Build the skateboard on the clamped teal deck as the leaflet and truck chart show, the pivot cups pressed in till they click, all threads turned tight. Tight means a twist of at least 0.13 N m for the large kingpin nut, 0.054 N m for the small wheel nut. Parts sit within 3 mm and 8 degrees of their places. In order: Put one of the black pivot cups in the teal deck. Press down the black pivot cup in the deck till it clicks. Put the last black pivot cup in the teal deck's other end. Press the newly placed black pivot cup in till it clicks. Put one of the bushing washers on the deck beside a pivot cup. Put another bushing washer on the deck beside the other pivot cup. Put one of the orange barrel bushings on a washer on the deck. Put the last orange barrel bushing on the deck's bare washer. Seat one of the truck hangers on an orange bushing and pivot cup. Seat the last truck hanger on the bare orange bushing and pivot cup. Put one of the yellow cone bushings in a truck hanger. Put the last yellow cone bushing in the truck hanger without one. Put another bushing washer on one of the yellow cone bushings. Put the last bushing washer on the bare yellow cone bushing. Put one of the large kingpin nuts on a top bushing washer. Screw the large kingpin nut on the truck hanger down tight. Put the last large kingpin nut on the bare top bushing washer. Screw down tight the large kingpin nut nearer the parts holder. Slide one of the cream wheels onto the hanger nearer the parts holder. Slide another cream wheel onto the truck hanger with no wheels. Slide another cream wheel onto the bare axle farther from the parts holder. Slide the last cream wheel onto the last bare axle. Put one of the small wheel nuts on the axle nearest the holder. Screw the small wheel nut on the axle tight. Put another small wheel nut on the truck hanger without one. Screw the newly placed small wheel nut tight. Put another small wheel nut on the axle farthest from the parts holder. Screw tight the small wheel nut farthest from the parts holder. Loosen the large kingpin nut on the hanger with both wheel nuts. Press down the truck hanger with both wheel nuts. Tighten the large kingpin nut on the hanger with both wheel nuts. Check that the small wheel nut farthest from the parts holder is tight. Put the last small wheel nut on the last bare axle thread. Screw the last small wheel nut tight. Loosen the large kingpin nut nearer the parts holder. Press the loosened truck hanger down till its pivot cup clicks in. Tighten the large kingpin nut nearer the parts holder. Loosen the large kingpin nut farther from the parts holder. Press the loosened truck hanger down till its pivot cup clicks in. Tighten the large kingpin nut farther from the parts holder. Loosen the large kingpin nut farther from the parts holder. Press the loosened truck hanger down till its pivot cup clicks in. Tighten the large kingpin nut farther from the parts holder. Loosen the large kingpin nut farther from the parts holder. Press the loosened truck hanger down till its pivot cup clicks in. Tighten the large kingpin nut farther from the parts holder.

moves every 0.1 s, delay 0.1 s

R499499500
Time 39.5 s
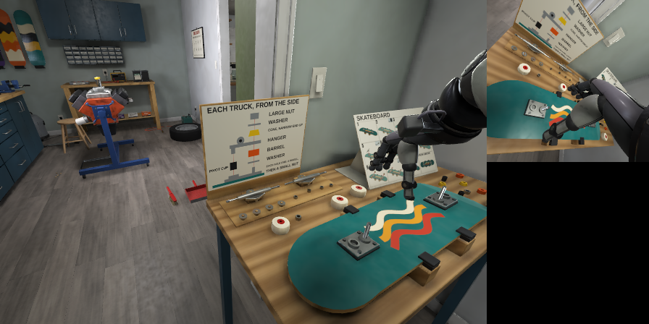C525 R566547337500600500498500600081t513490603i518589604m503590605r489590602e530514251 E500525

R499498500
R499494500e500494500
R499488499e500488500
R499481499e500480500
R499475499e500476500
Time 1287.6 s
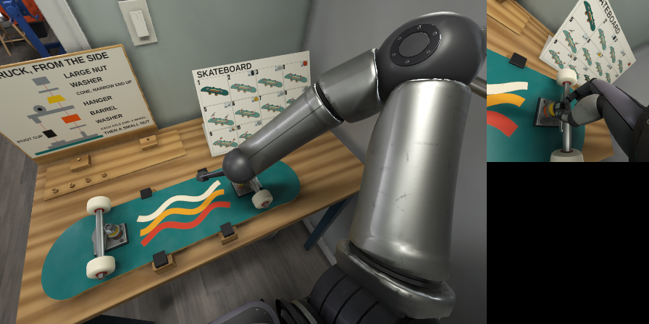C551 R499627339500600499501501600006t513526604i513550605m506538553r492536548e550528307 E475552

R499499498501441501500
R499499498501441501500
R499499498501441500500
R499499499500441500500
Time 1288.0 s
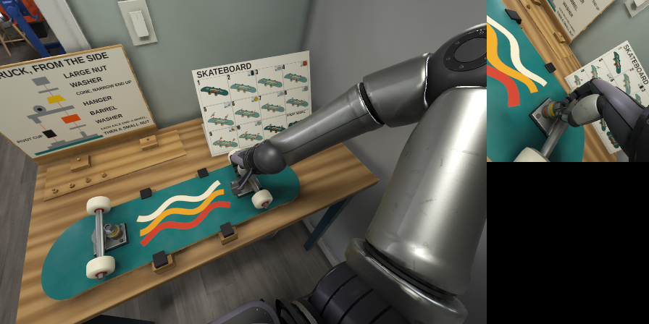C551 R498627339500600500438500578006t513526604i513551605m506538553r492536548e560528302 E475552

R499499499500441499500
R500499499499448500500
R500499498499465500500
hold
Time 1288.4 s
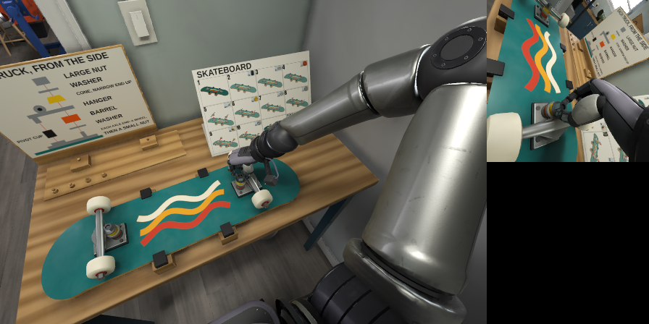C551 R498627339500600500403500523006t513526604i513551605m506538553r492536548e557527303 E475552

hold
hold
hold
Rt501513496i502486495r500501499
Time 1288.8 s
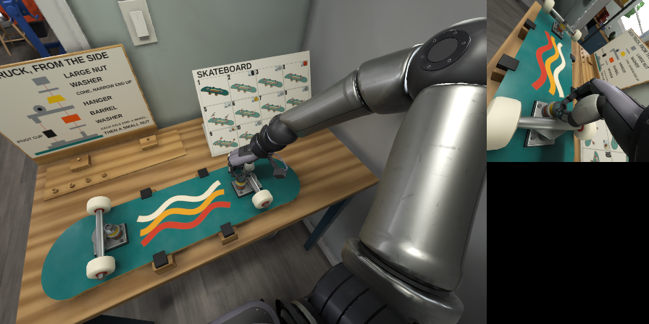C551 R499627339500600500400500508006t512527604i513551605m506538553r492536548e557528304 E475552

Rt500506498i501494498
Rt500499500i500501500r500499500
Rt500498500i500502500r500499501
Rt500497500i500502500
Rt501496500i500503500
Rt501494500i500507500m500498503r500499503
Rm500499503r500499505
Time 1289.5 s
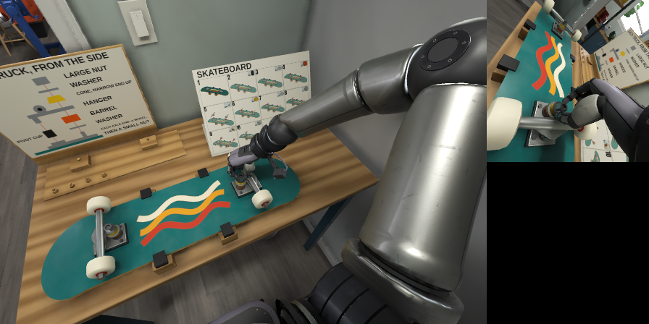C551 R499627339500600499400500508011t512523604i513555605m506538553r492535548e556528304 E475552

Rm499500505
Rm499500505r500499505
R499498500m500500505
R499487500m500499503
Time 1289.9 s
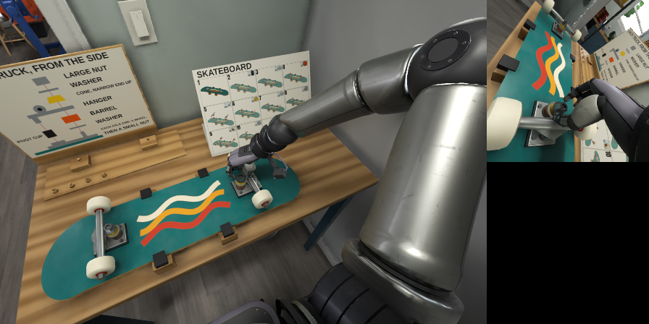C551 R499627339500600499400500508018t513519604i513561605m505537559r492534554e556528304 E475552

R499474500m500500503e494481485
R500469500500504500500
R501474500500509500500
R504485503500519500500
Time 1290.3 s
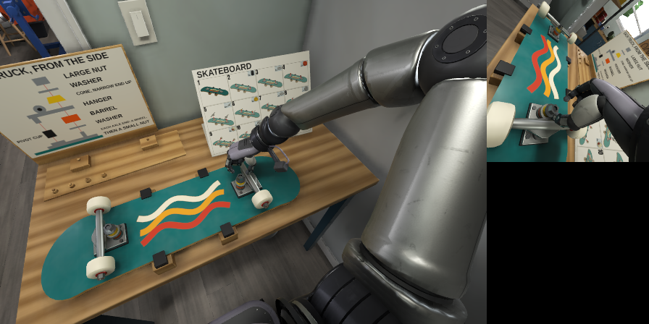C551 R499620339500600500401500510018t513519604i513561605m505537562r492533555e555524301 E475552

R506494506500528499500
R508500508500535499500
R508501508500538500500
R508502508500538500500
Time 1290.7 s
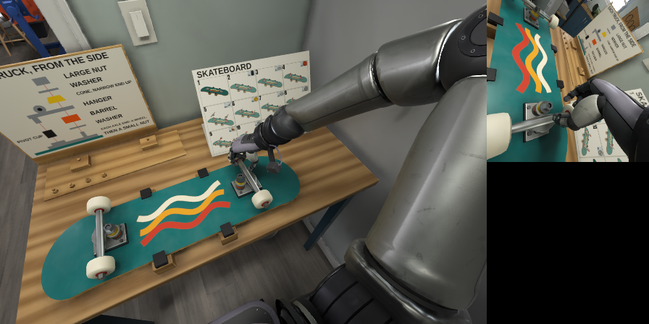C551 R501618342500600499409500541018t513519604i513561605m505537562r492533555e555520296 E475552

R509502508501538500500
R509502508500538499500
R509502509500538499500
R508501509500538500500e491498502
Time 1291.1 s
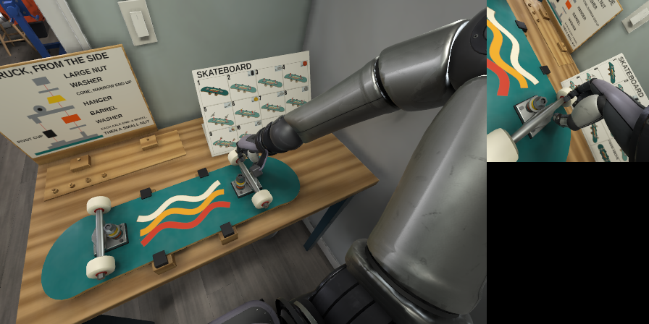C551 R504619345500600499435500576018t513519604i513561605m505537562r492533555e555518294 E475552

R508502508501538500500e491500504
R508503508501536500500e489501506
R508506507500533499500e484502508
R504514505500525500500
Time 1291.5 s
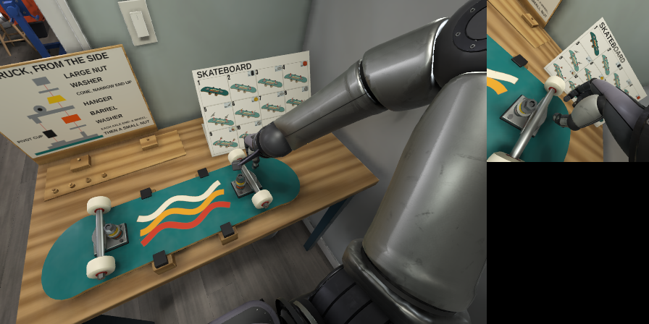C551 R507620348499600500473500596018t513519604i513561605m505537562r492533555e552518295 E475552

R502524503500515500500
R500523501500507500500
R500515500
hold
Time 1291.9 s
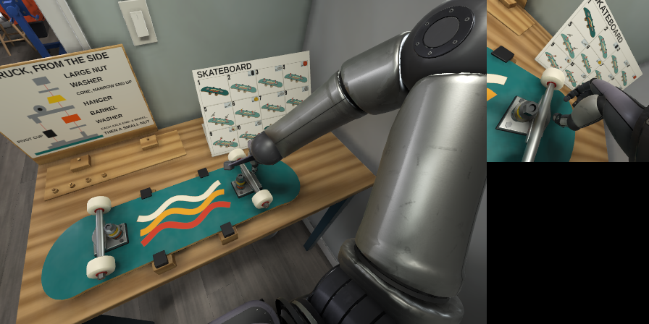C551 R508626349500600499491500600018t513519604i513561605m505537562r492533555e549522301 E475552

hold
hold
hold
R500505500
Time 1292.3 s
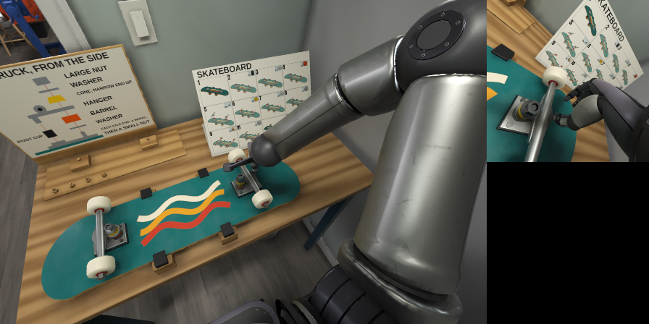C551 R508627349500600500491500600018t513519604i513561605m505537562r492533555e549523302 E475552

R500510500
R499512500
R499511500
R499508500
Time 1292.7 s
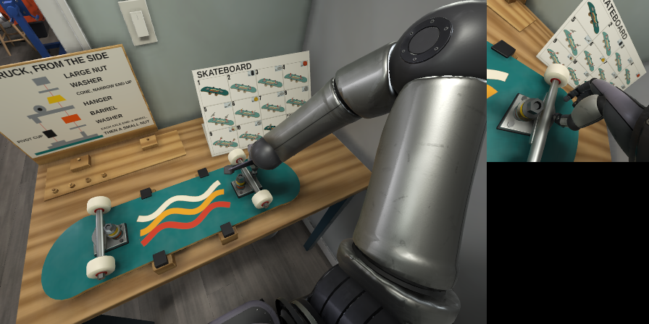C551 R508630349500600500491500600018t513519604i513561605m505537562r492533555e550525304 E475552

R499507499
R500508499t500499501
R500510500
R500513501
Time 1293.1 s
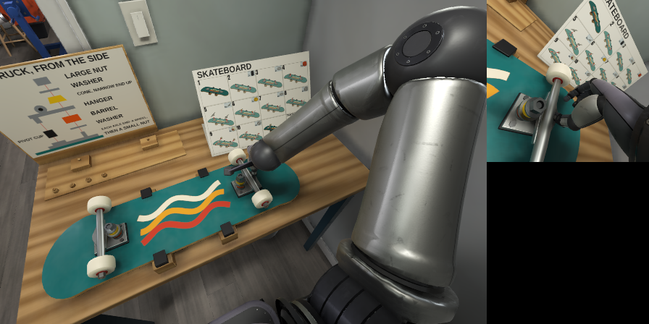C551 R508631350499600500491500600017t512519604i513561605m505537562r492533555e549527306 E475552

R500515500t501498501
R500516500t501497501
hold
Rt502496502
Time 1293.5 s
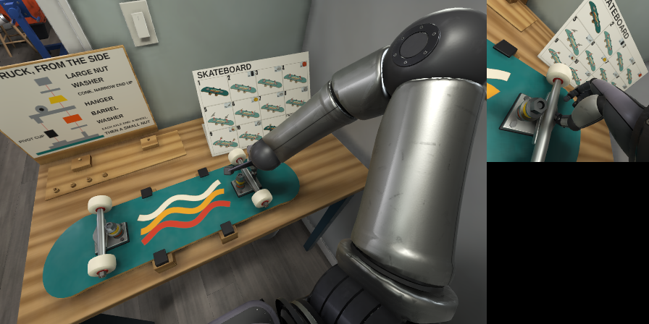C551 R507631351499600500491500600017t511520603i513561605m505537562r492533555e549527308 E475552

hold
hold
R501508500t504496503
R501500500t504495503
R501492500
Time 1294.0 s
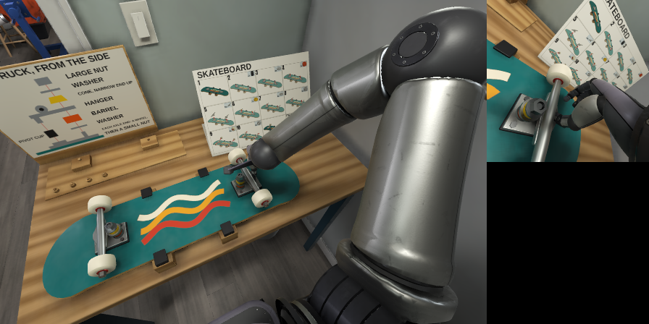C551 R507631351499600499491501600017t511520604i513561605m505537562r492533555e549527307 E475552

R500487500t503495501
R499486499t502496500
R499489498t500500499
Rt498503499
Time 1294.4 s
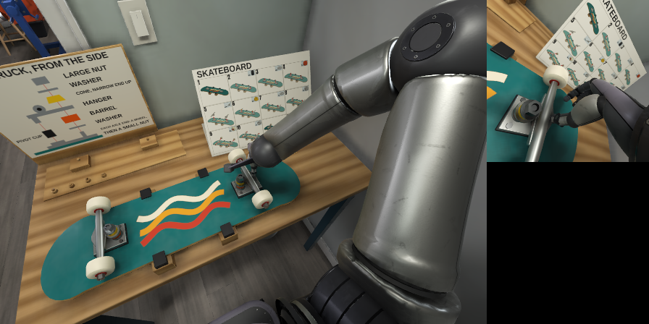C551 R508628349500600499491501600022t515515606i513561605m505537562r492533555e549523302 E475552

Rt498503499
hold
Rt499501499
R499498499
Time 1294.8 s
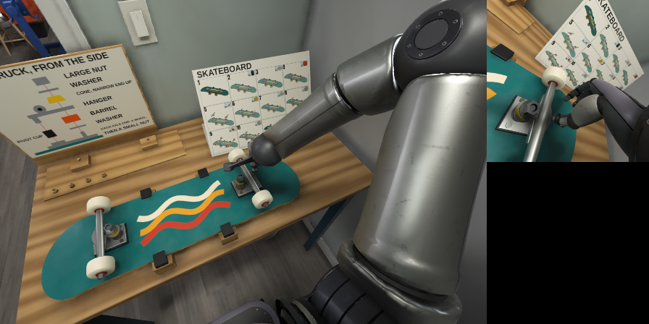C551 R508627349500600500491500600019t513518605i513561605m505537562r492533555e549523302 E475552

R499488499e501493492
R500475499
R500459499
R499450499
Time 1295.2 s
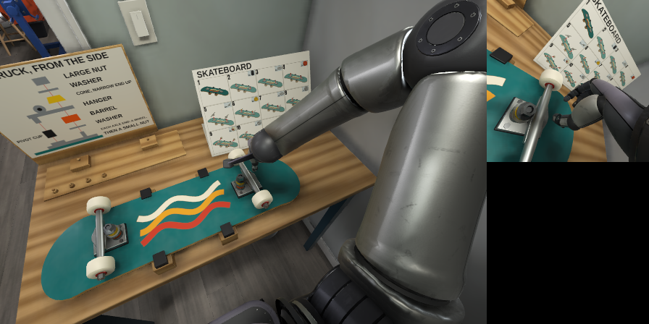C551 R508622349500600499491500600019t513518604i513561605m505537562r492533555e549521299 E475552

R498459499501500500500
R498476500
hold
R500498501
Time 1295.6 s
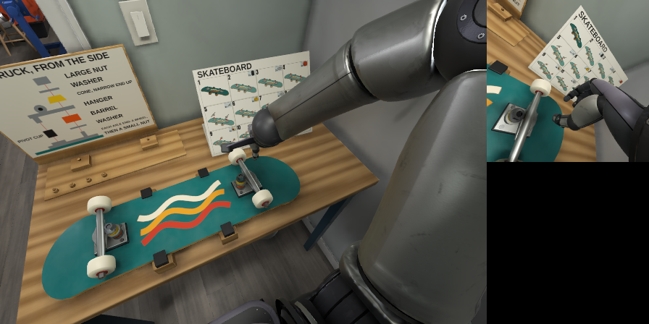C551 R508610349500600500491500600019t513518604i513561605m505537562r492533555e544511288 E475552

hold
hold
R498500498
R493502499499497502500
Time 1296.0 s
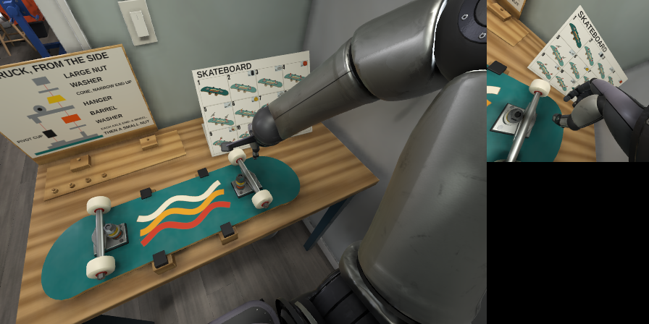C551 R508610349500600500491500600019t513518604i513561605m505537562r492533555e543511287 E475552

R483505499497491506500e509508511
R469509499495484511500e515514519
R456511498494477516500e521522527
R447509498494472521500e526530533
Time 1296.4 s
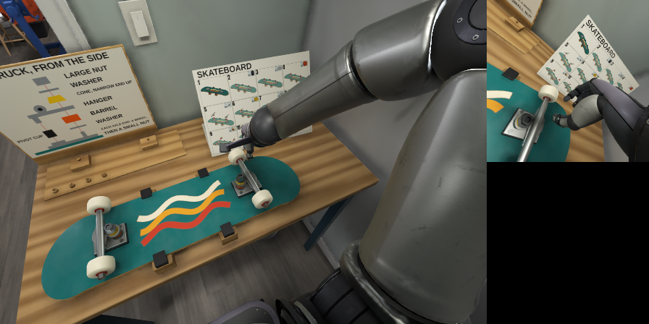C551 R501612349492600496479502598019t513518604i513561605m505537562r492533555e545513290 E475552

R442505497495467527500e532539536
R445498499498465533500e538548536
R454491502503465537500e543557533
R471484507508467540500e548564527
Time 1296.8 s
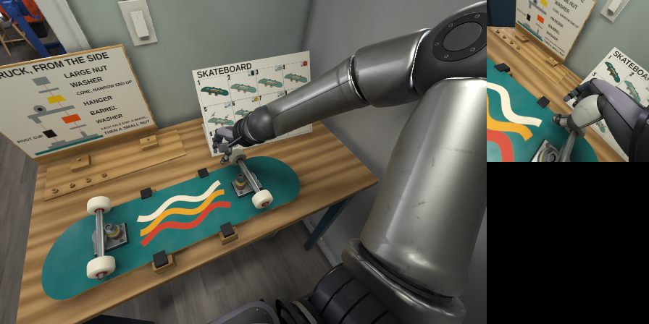C551 R482614348466593483445495584019t513518604i513561605m505537562r492533555e554524301 E475552

R491481513513472541500e551570519
R514482518518478540500e552571508
R537487521522484537500e550570498
R556493521525490533500e548565487
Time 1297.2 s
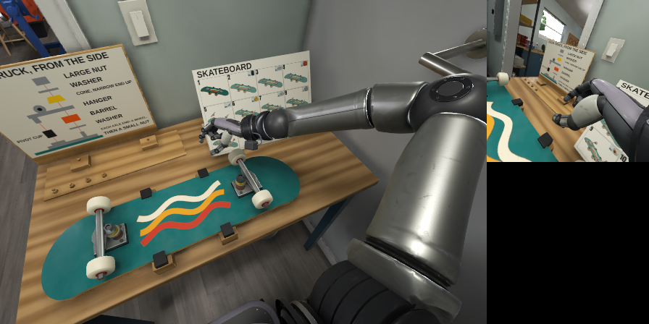C551 R478608352435573479433457560019t513518604i513561605m505537562r492533555e569545309 E475552

R570500517527495527500e544558479
R577506511526499521500e539549474
R578510505524501516500e534539471
R571511499521502511500e527529473
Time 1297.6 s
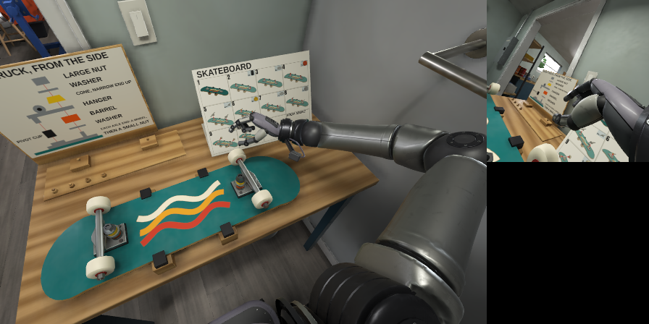C551 R500607358416554493448423538019t513518604i513561605m505537562r492533555e584565304 E475552

R559510496517503507500e520521475
R543508495512502504500
R526505496507501502500
hold
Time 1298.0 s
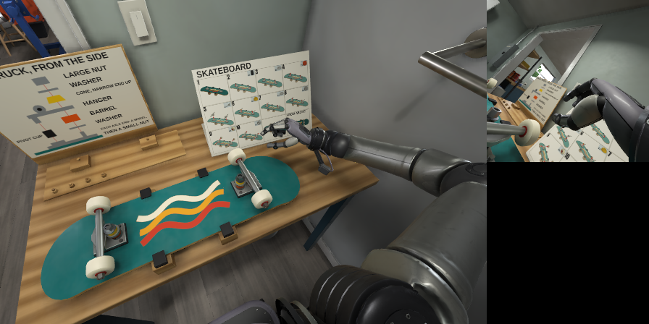C551 R519610358412547505456414524019t513518604i513561605m505537562r492533555e592573295 E475552

hold
R500500499
hold
hold
R499522499t500502500i500497500
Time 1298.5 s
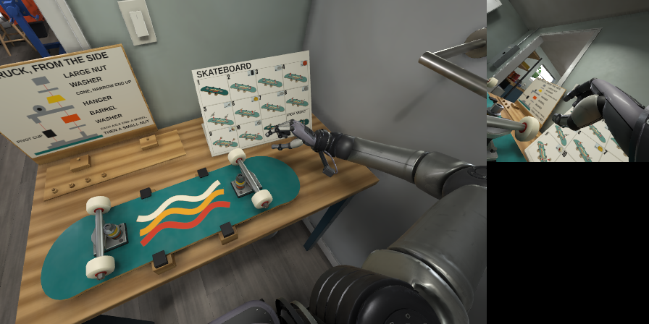C551 R521610358412546506456413522019t513518604i513561605m505537562r492533555e593573294 E475552

R499544500500501500500t501510498i501490498m500500499r500501499
R498563500t500505499i500495499m500499500r500501500
R498565501t500499500i500502500r500500501
R498548500i499505501m500500501
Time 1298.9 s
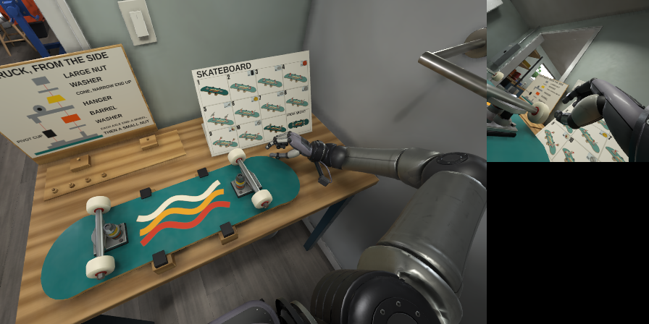C551 R521624358411546506456413523009t513524603i513554604m505536562r492534555e587573301 E475552

hold
hold
hold
hold
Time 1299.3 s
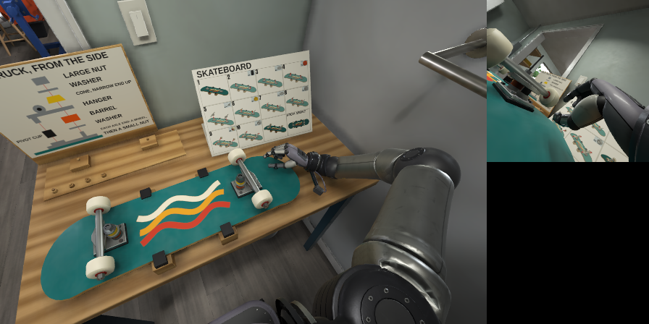C551 R521634358411546507457413523016t513519604i513559605m505537563r492534556e580578307 E475552

hold
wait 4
R496491497503495495500t500503500i500497500
R492484495505490490500t501508499i501492499m500500498r500500498
R486480491509483484500t500503500i500497500m500500499r500500499
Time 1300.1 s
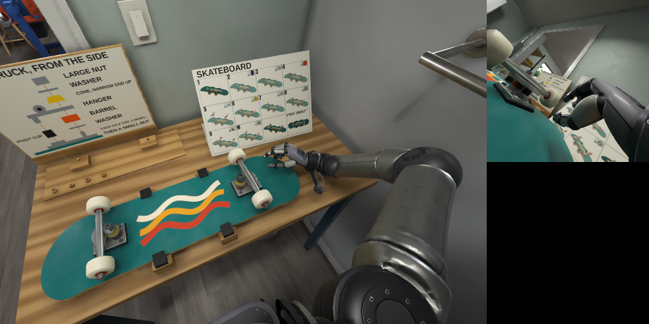C551 R520632358413548505454414520015t513520604i513558605m505537563r492534556e580577307 E475552

R483481488512478480500t500498500i500502500m500500501e503480498
R480482486514475477500m500500501r500500501e497477502
R480483486514474476500e494476504
R479484485514474476500e487470508
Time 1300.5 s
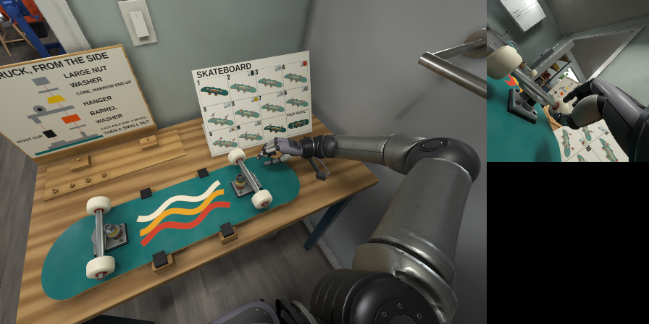C551 R515627354426567493434425495014t513521604i513558605m505537563r492534555e581571306 E475552

R479484485514474476500e483469510
R479485484514474476500
R479486484514474476500
R478488484514474476500
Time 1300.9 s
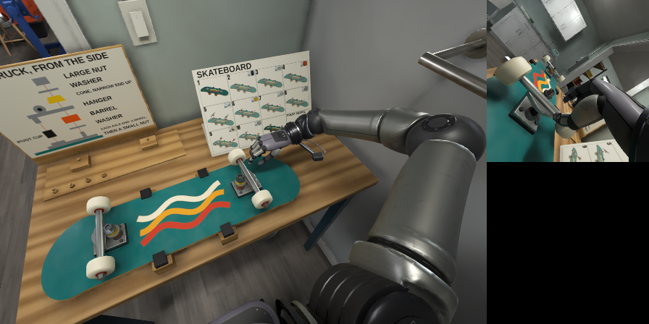C551 R509623348450586486423449463015t513520604i513559605m505537563r492534556e577561309 E475552

R478491484514474476500
R478494483514473476500
R478496483514474477500
R480501484513476479500
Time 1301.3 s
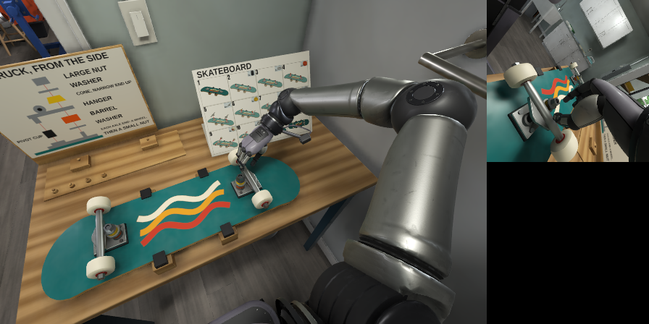C551 R503621343479597491428478434015t513520604i513559605m505537563r492534556e566549312 E475552

R484506486511480482500
R490506491507487488500
R495504495
R498501498
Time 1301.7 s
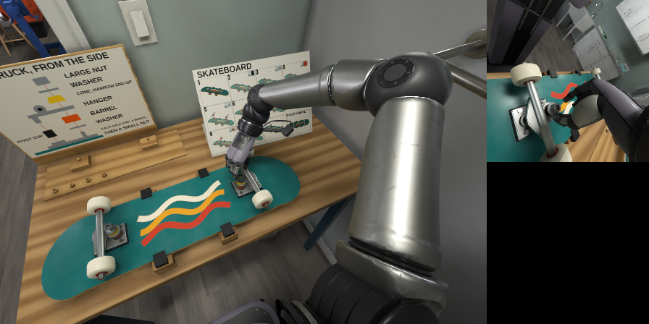C551 R499622340499600500442499418015t513520604i513559605m505537563r492534556e554541314 E475552

hold
hold
hold
hold
hold
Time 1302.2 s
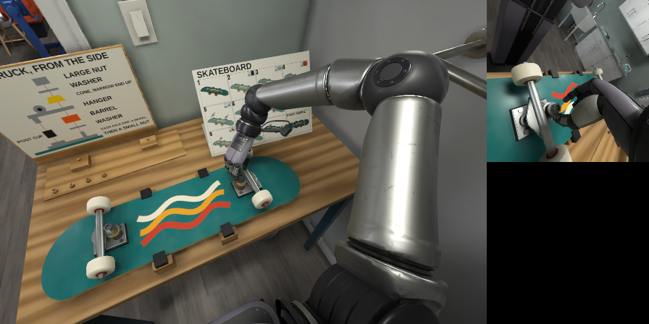C551 R499623340500600500443500418015t513520604i513559605m505537563r492534556e552540314 E475552

R499499498
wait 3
R499504499500505500500
R499509499500509500500
R499512498500509500500
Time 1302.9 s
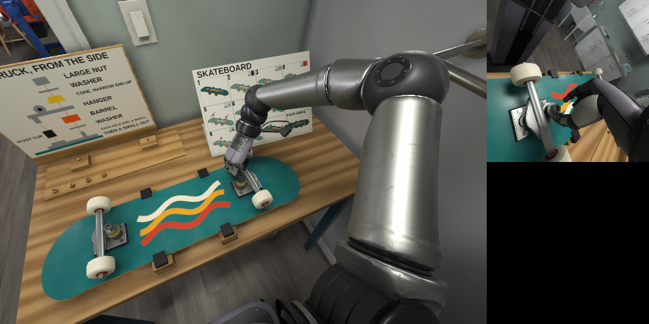C551 R499623339500600500442500419015t513520604i513559605m505537563r492534556e552540314 E475552

R499511498
R499507499
hold
hold
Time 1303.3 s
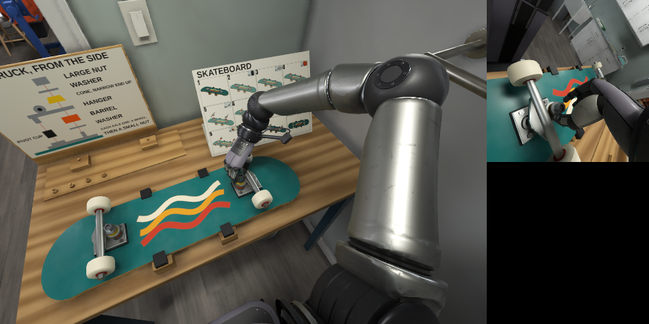C551 R498627339500600500436500423015t513520604i513559605m505537563r492534556e553542314 E475552

R500500499
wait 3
R499500499500501500500t500503500i500497500
R499500499500502500500t500504500i500496500
Ri500496500
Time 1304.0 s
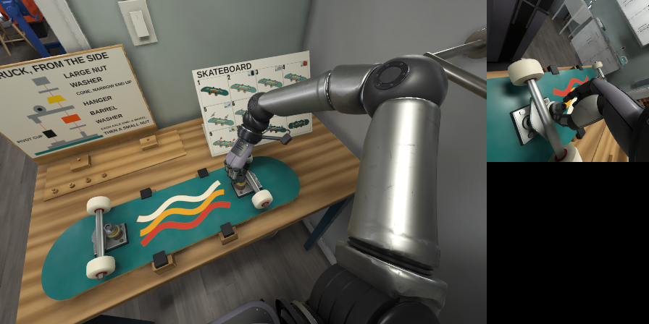C551 R498627339499600500436500424015t513520604i513558605m505537562r492534556e553542315 E475552

R499500499500502500500t500503500i500496500
R499499499500502500500t500503500i500496500
R499499499500505500500i500495500
R500499499500522500500t500503500i500495500
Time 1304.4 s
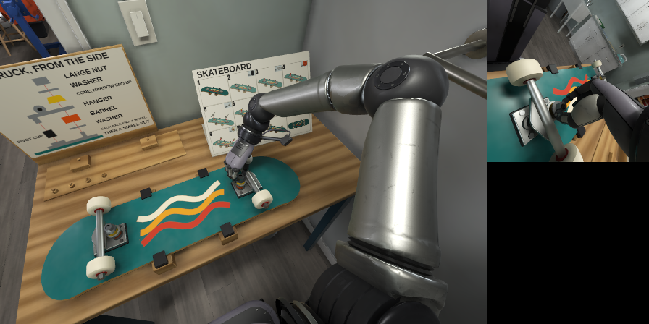C551 R498627339499600500434500425009t513524604i513553605m505536562r492534556e553542315 E475552

R500499499500542500500t500499500i500498500
R500499499500559500500t501505499i501495498m500500499r500500499
R500499499500567500500t502510497i502490496m500500497r500500498
R499499499500570500500t502514496i502486495r500500497
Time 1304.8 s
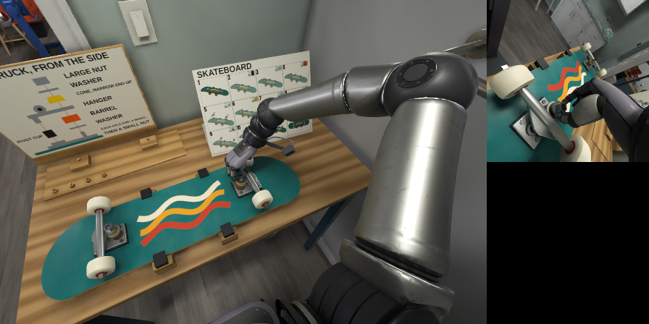C551 R498627339500600500411500455008t512524604i513552606m505537562r492534555e560539311 E475552

R499499499500571500500i502487495m500500497
R500499499500571500500t502514496m500500497r500500498
R500499499500571500500r500500498e470469486
R500499499500571500500i502489496m500500497r500500498
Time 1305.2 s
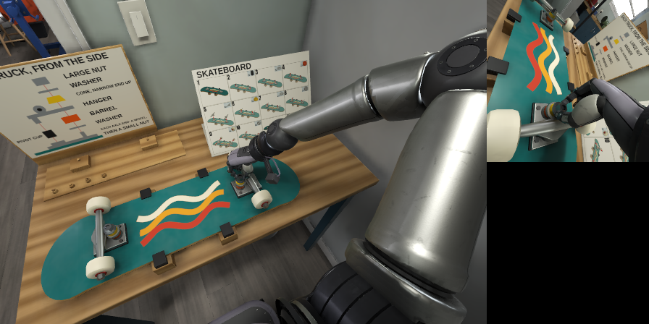C551 R498627339500600500406500533006t512525604i513550605m505537559r492534553e560529303 E475552

R501499499500571499500t504514496r500500498
R501499499501571498500e436480495
R500499498501571498500m500500498r500500498
R500499498501571499500
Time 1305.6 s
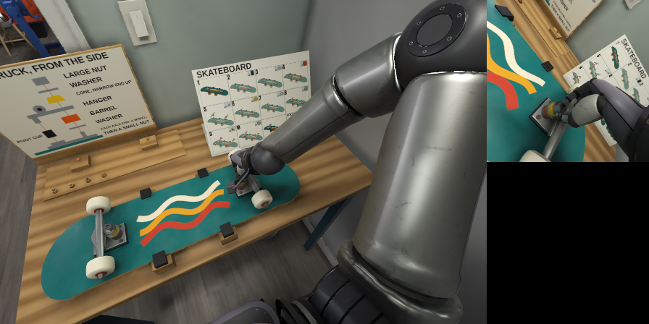C551 R498627340500600499460501592006t512525604i514550605m505537556r492534550e545520300 E475552

R499499498501571500500e439500496
R499499498500571500500m500501498r500501498
R498500498500571500500
R498500498499571500500
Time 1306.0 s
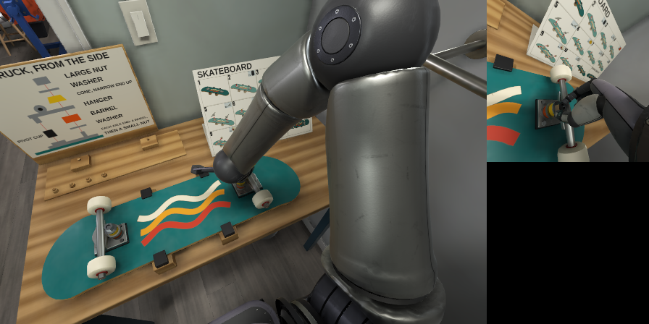C551 R499627340500600500540500592006t513525604i514550605m505537554r492534549e525519299 E475552

R498500498499571500500
R497500498499571500500r500501500
R497500498499567500500
R497499499499548500500
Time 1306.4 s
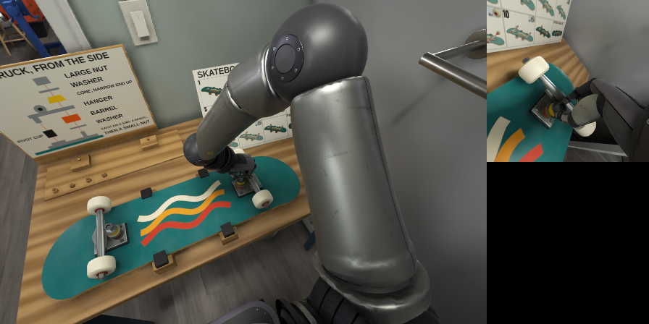C551 R500628339500600500594500533006t512525604i514550605m505538553r492535547e518527304 E475552

hold
R498499499500509500500
hold
hold
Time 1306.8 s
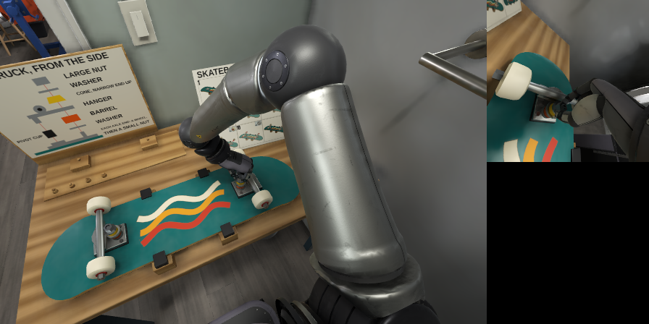C551 R499628339500600499600500492006t512526604i514550605m505538553r492535547e517531308 E475552

hold
R499499500500499500500t502507498i500494498
R499498500500494500500t500499500i500499500
R499498500500475500500t500498500i500501500e499489491
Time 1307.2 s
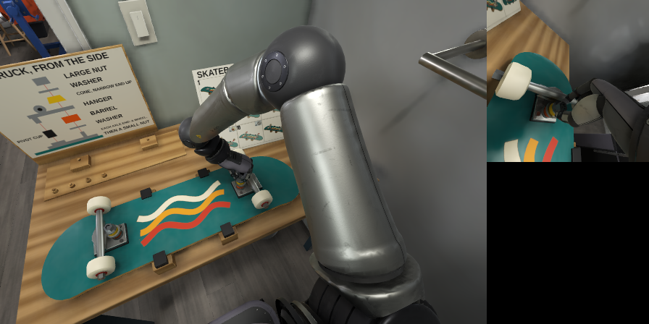C551 R499628339500600499600500492006t512526604i513551605m505538553r492536547e517531308 E475552

R499498499500455501500t500497500i500502500
R500499499500439500500t500496500i500503500
R500499498500433500500t500496500i500505500m500500502r500499502
R500499499500431500500i500505500m500501503r500499504e514476480
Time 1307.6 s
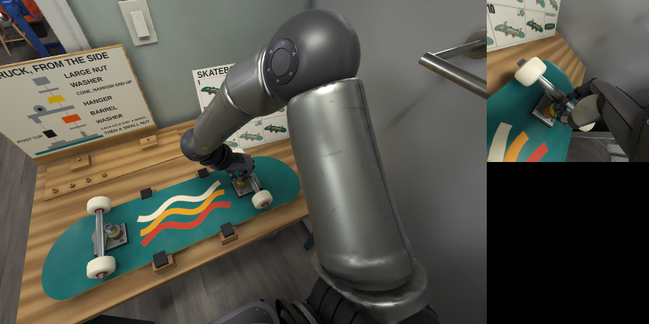C551 R499627340500600499591500541011t512522604i513554605m505538553r492535547e518527305 E475552

R499499499500431500500m500498506r500498505
R499499499500431500500i499502500m500499506r500499505
R499499498500431500500m500499506r500500504e538488494
R499499497500431500500r500500503
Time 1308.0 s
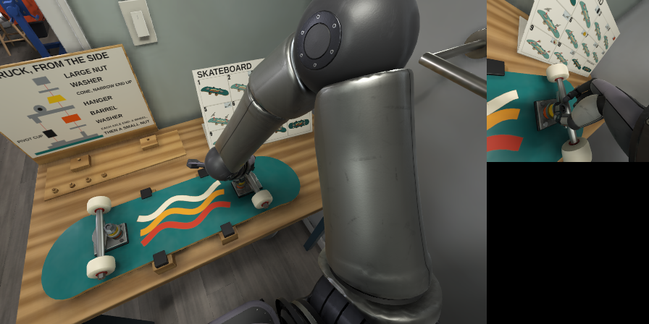C551 R499627340500600500534500594015t512520604i513559605m506536559r492534553e523519299 E475552

R499500497500431500500
R499500498500431500500e570512507
R499500499500431500500
R499499500500431500500
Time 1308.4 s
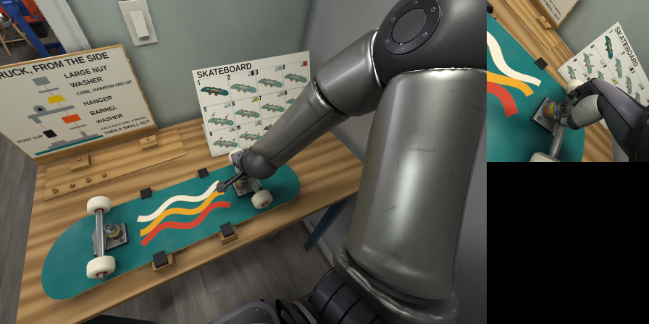C551 R498627339501600499457501590015t512520604i513559605m506537562r492534555e541519300 E475552

R499499500501431500500
R500499500501431500500
R500500499500431500500
R501500500500431500500e515534520
